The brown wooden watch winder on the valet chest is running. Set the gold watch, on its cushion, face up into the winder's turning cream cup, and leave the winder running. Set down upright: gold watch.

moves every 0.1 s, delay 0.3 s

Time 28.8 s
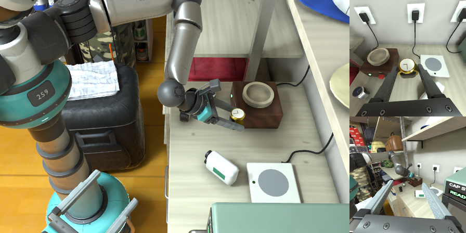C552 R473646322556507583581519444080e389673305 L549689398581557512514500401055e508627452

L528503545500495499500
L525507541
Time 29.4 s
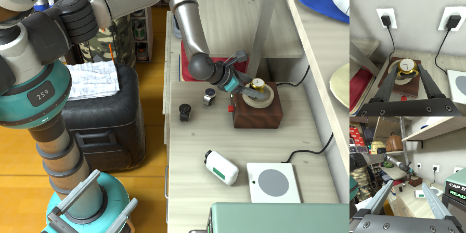C552 R473646322556507583581519444080e389673305 L568690427579558521525500403055e497631473

L501501502
hold
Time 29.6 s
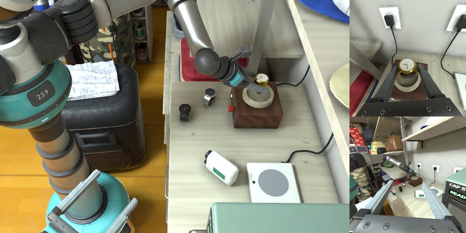C552 R473646322556507583581519444080e389673305 L571692433579558521525500403055e495632476

hold
hold
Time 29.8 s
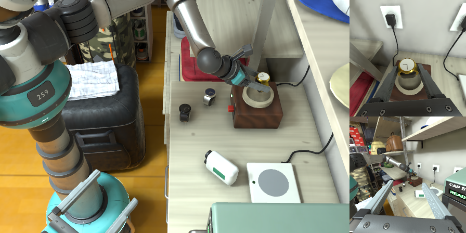C552 R473646322556507583580519444080e389673305 L573693435579557521525500403055e495632477

hold
hold
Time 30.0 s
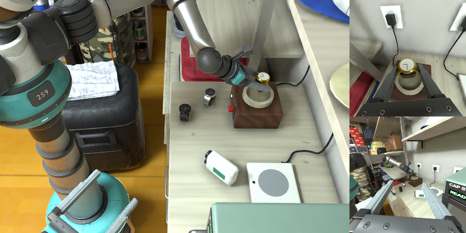C552 R473646322556507583581519444080e389673305 L573693435579557521525500403055e495632477

hold
hold
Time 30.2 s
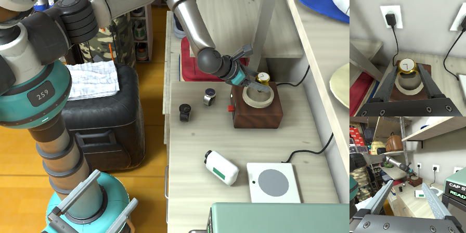C552 R473646322556507583581519444080e389673305 L573693435579557521525500403055e495632477

hold
hold
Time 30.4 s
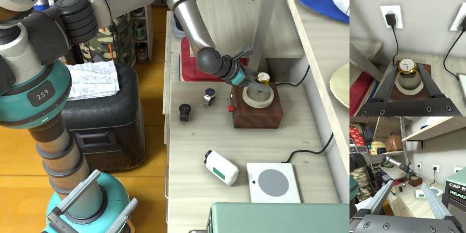C552 R473646322556507583581519444080e389673305 L573693435579557521525500403055e495632477

hold
hold
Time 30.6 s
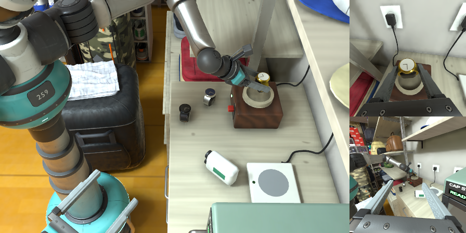C552 R473646322556507583581519444080e389673305 L573693435579557521525500403055e495632477

hold
hold
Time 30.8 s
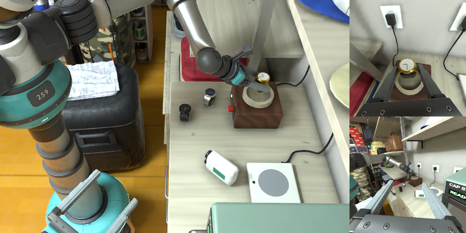C552 R473646322556507583581519444080e389673305 L573693435579557521525500403055e495632477

hold
hold
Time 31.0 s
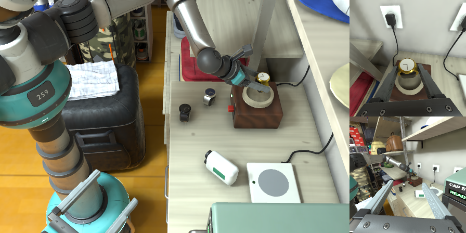C552 R473646322556507583581519444080e389673305 L573693435579557521525500403055e495632477

hold
hold
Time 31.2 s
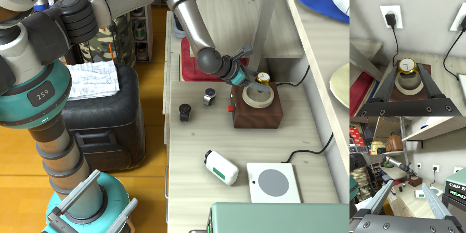C552 R473646322556507583581519444080e389673305 L573693435579557521525500403055e495632477

L499505499
L499511498
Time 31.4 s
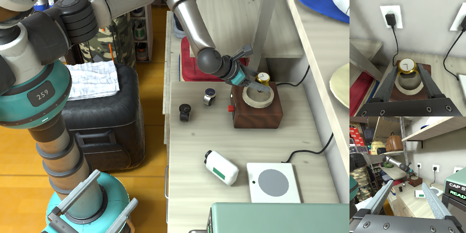C552 R473646322556507583581519444080e389673305 L573693435579557521525500403055e495632477

L499514498
L499514499
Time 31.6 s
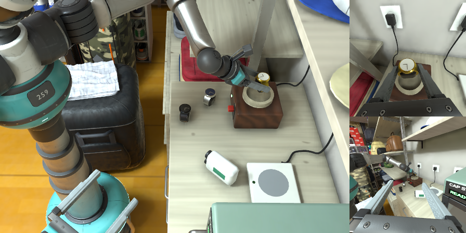C552 R473646322556507583581519444080e389673305 L573693435579557521525500403055e495632477

L499511500
L500507499
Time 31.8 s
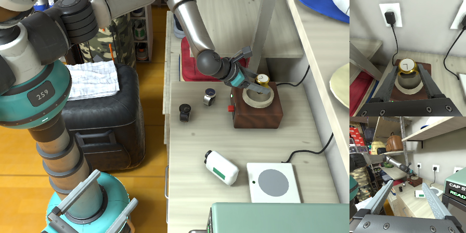C552 R473646322556507583581519444080e389673305 L572695434579557521525500403055e496632476

L500503499
L500501500
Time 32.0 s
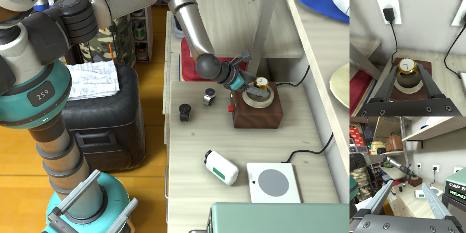C552 R473646322556507583580519444080e389673305 L572699434579557521525500403055e496633475

hold
hold
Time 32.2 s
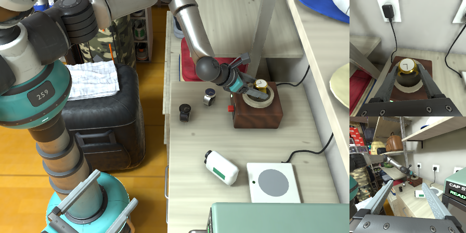C552 R473646322556507583580519444080e389673305 L572700434579557521525500403055e497633474

hold
L500499500500499500520
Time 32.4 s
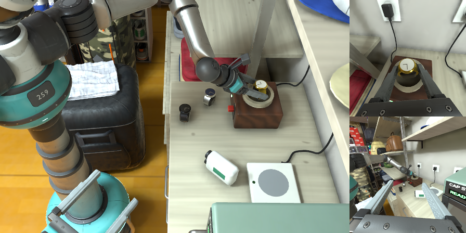C552 R473646322556507583580519444080e389673305 L572701434579557521525500403055e497633474

hold
L500500500
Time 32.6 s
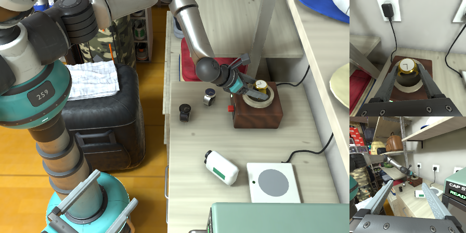C552 R473646322556507583580519444080e389673305 L572701434579557521525500403055e497633474

hold
L500501500500500500505
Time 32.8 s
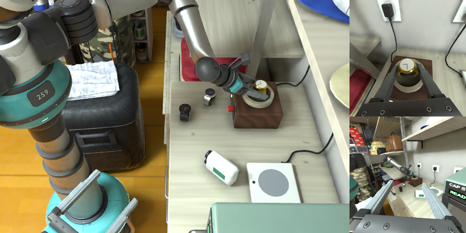C552 R473646322556507583580519444080e389673305 L572701434579557521526500403058e497633474

L497497499
L494490498
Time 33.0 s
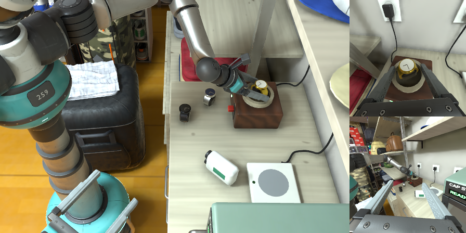C552 R473646322556507583581519444080e389673305 L572700434579557522526500403075e497633474

L488482497
L482475495
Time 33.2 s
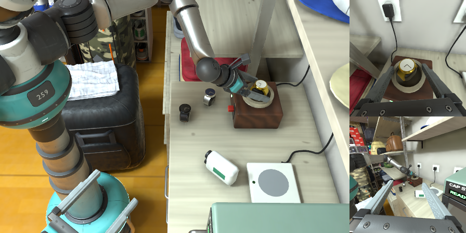C552 R473646322556507583581519444080e389673305 L572701434579557522526500404080e497633474

L478469494
L474466493
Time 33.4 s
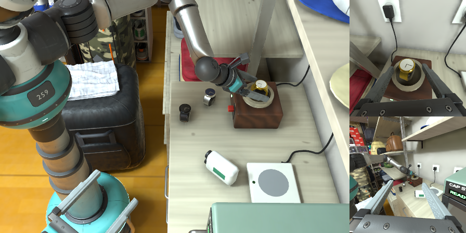C552 R473646322556507583581519444080e389673305 L571699433579557521526500403080e497633474

L474467492
L476471493
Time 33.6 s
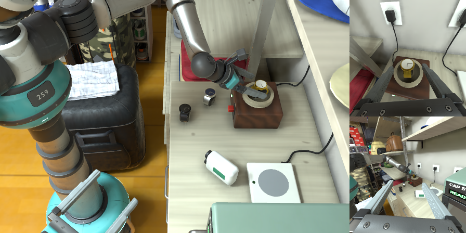C552 R473646322556507583581519444080e389673305 L567693432579557521526500403080e495632477

L481478495500500500500
L487484496
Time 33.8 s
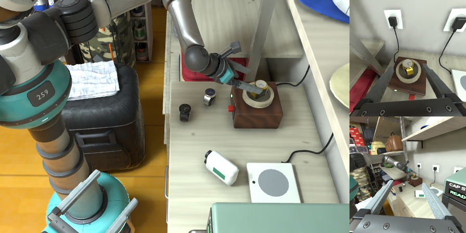C552 R473646322556507583581519444080e389673305 L562686431579558521526500403080e492632480

L493491498
L497497499
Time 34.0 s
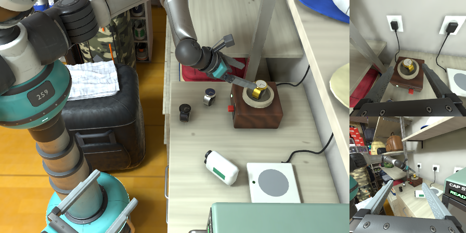C552 R473646322556507583581519444080e389673305 L556680429579557521526500403080e491632481

hold
hold
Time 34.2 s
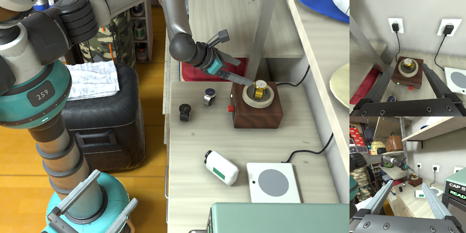C552 R473646322556507583581519444080e389673305 L553676429579557521526500403080e491632482

hold
hold
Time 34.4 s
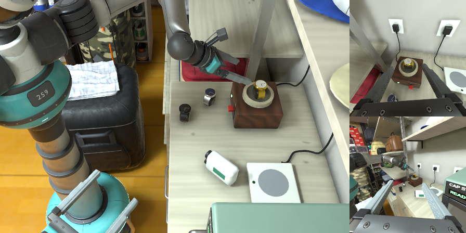C552 R473646322556507583581519444080e389673305 L552675429579558521526500403080e490632482

hold
hold
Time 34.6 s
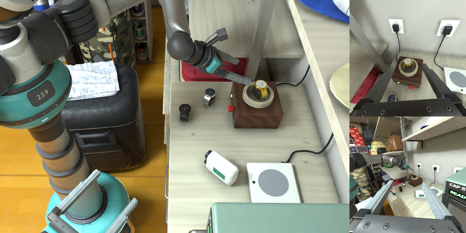C552 R473646322556507583581519444080e389673305 L552675428579557521526500403080e491632482

hold
hold
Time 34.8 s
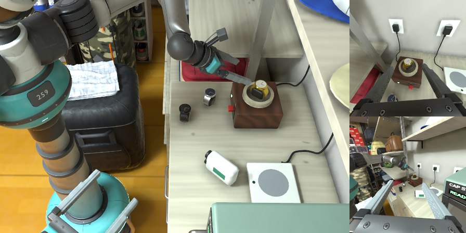C552 R473646322556507583581519444080e389673305 L552675428579557521526500403080e491632482

hold
hold
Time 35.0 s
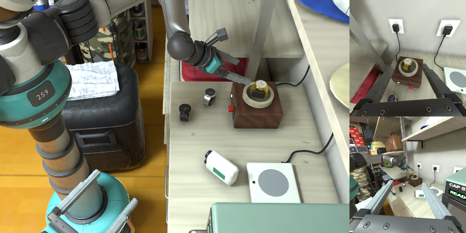C552 R473646322556507583581519444080e389673305 L552675428579557521526500403080e491632482

hold
hold
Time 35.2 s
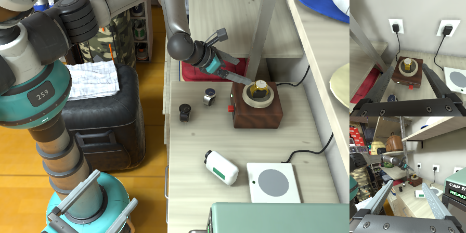C552 R473646322556507583581519444080e389673305 L552675428579557521526500403080e491632482

hold
hold
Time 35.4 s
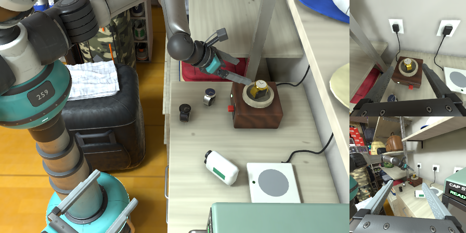C552 R473646322556507583581519444080e389673305 L552675428579557521526500403080e491632482

hold
hold
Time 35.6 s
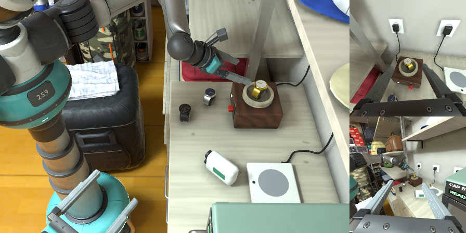C552 R473646322556507583580519444080e389673305 L552675428579557521526500403080e491632482

hold
hold
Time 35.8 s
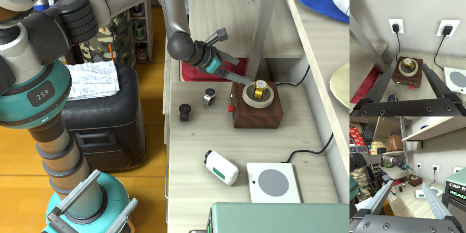C552 R473646322556507583581519444080e389673305 L552675428579557521526500403080e491632482

hold
hold
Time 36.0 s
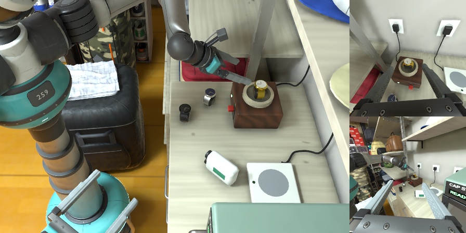C552 R473646322556507583581519444080e389673305 L552675428579557521526500403080e491632482

hold
hold
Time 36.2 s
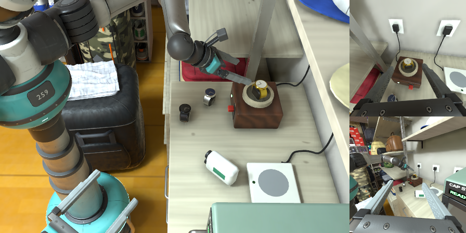C552 R473646322556507583581519444080e389673305 L552675428579557521526500403080e491632482

hold
hold
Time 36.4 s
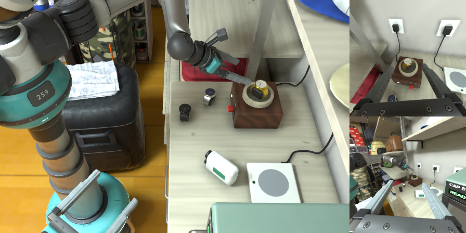C552 R473646322556507583581519444080e389673305 L552675428579557521526500403080e491632482

hold
hold
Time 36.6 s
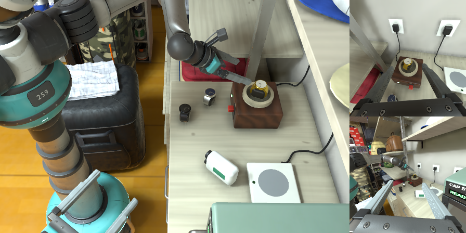C552 R473646322556507583581519444080e389673305 L552675428579557521526500403080e491632482

hold
hold
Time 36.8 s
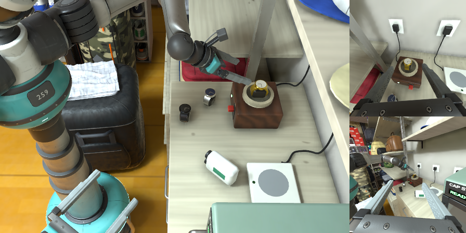C552 R473646322556507583581519444080e389673305 L552675428579557521526500403080e491632482

hold
hold
